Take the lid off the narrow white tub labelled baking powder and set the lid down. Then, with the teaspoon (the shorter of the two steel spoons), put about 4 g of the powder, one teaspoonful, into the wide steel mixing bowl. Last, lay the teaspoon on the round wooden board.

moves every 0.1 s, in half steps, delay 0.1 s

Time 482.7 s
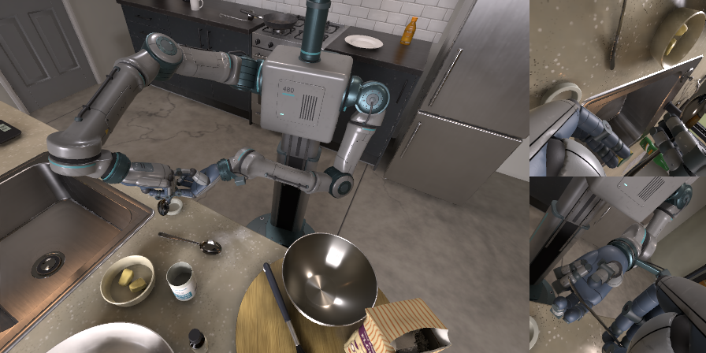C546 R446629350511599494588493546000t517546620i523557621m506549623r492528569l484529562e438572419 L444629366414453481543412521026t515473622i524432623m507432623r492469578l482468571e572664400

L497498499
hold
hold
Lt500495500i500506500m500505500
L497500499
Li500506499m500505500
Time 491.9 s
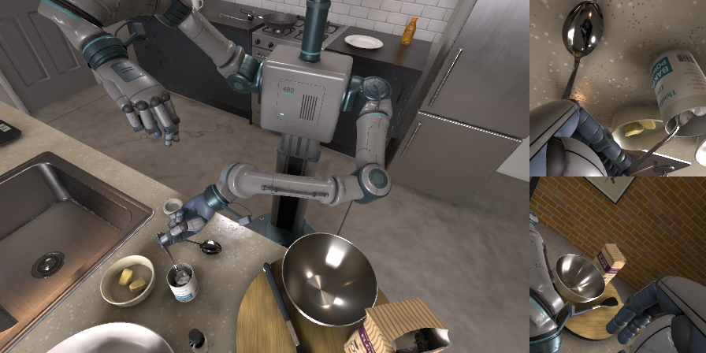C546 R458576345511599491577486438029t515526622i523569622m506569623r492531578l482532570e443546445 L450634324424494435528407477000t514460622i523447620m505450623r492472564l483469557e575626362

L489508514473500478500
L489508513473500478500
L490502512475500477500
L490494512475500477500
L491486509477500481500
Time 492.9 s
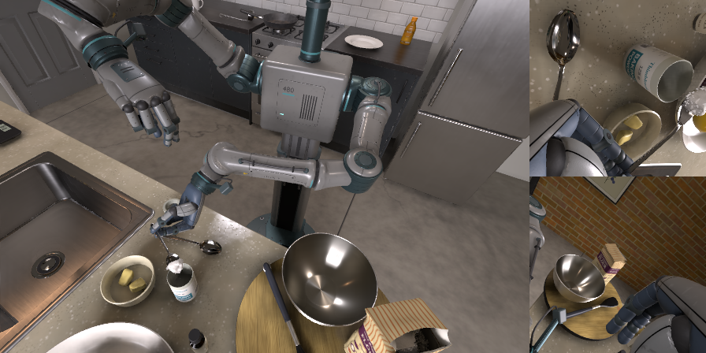C546 R458576345511599491577486438029t515526622i523569622m506569623r492531578l482532570e443546445 L446633329422493438498401513000t514460622i523448620m508450623r492472564l483469557e565613361

hold
Lt499481491m499511494
hold
hold
hold
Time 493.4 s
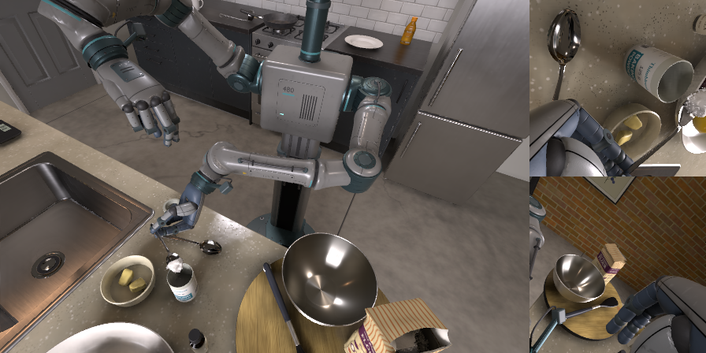C546 R458576345511599491577486438029t515526622i523569622m506569623r492531578l482532570e443546445 L446633329423493437498401513000t514460622i523448620m507450623r492472564l483469557e564613361

hold
hold
hold
L516494496500494500500e510502497
L537490492500486500500e517498494
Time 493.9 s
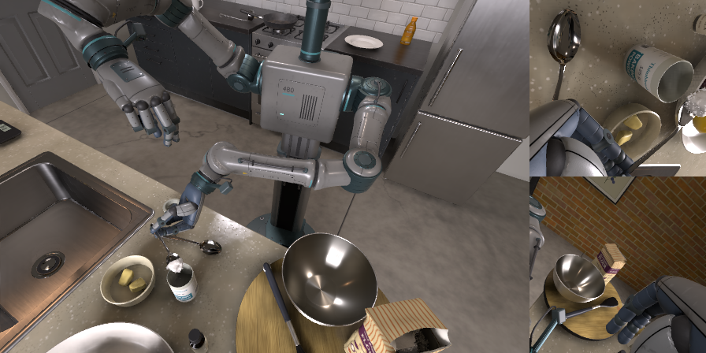C546 R458576345511599491577486438029t515526622i523569622m506569623r492531578l482532570e443546445 L446632329423493437498401513000t514460622i523448620m507450623r492472564l483469557e564613361

L559484488500476500500
L575480484501470502500
L583478482501466502500
L587476480501464502500t500480491i499507497
L587476480501462502500
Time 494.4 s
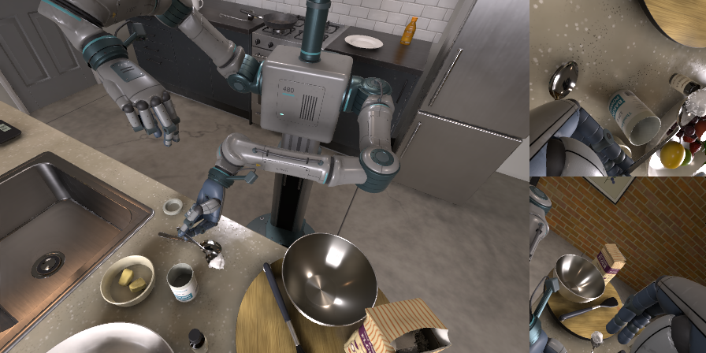C546 R458576345511599491577486438029t515526622i523569622m506569623r492531578l482532570e443546445 L465627325441493419496401512000t514460622i523448620m507450623r492472564l483469557e572608358

L588476479501462502500
L588476479502464504500
L592474477504466507500
L593470475506474515500e564494498
L591468476508482525500
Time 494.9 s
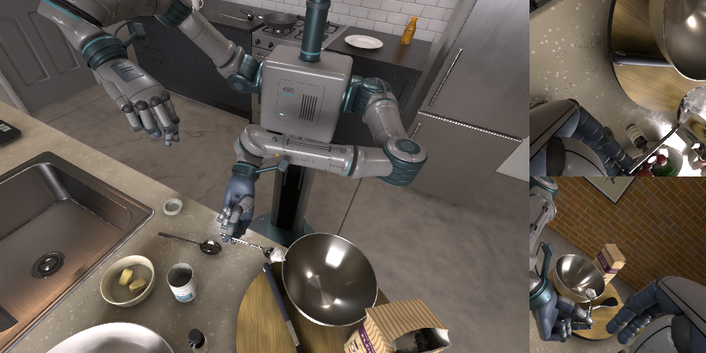C546 R458576345511599491577486438029t515526622i523569622m506569623r492531578l482532570e443546445 L491620318470493405498400508000t514460622i523447620m507450623r492472564l483469557e583600356

L586470478508490529500
L578470480508496532500
L562478484508498534500
L544486489508500534500
L532492492507500535500
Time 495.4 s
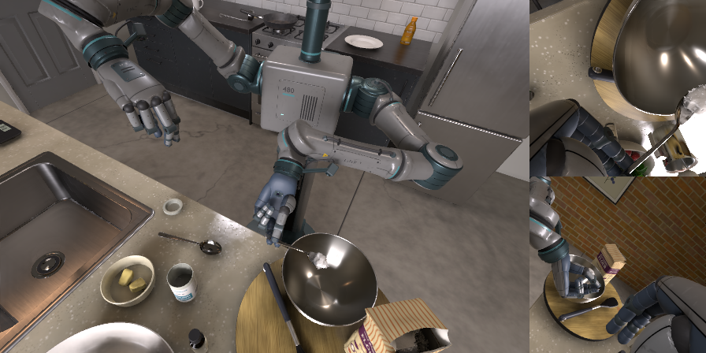C546 R458576345511599491577486438029t515526622i523569622m506569623r492531578l482532570e443546445 L511614313478494403524403501000t514460622i523447620m507450623r492472564l483469557e607605358

L524498494507500535500
L521500493508500534500
L521500493508500534500t501481491m498512493
L524498494508500537500
L524498494508500537500e541530531
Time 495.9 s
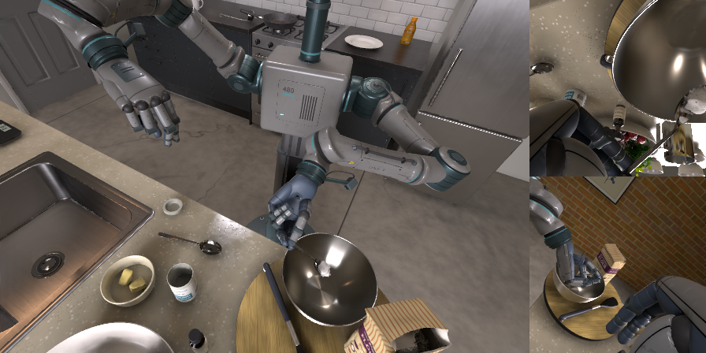C546 R458576345511599491577486438029t515526622i523569622m506569623r492531578l482532570e443546445 L519613311480495402558419493000t514460622i523447620m505450623r492472564l483469557e620613365

L527498495508500534500
L530498493508500534500e547506534
L532496492507500535500e550490535
L534496492507500535500e551484537
L534496492508502534500e546480537
